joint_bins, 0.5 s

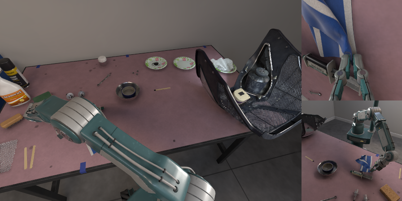R joints -37 59 65 -26 75 43, 550 291 822, 4 -50 -87, -7 87 -50, 4. Camera 13 123 1480, 60 -29 -75, -43 -90 0

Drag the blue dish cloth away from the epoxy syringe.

132 100 157 136 114 111 68
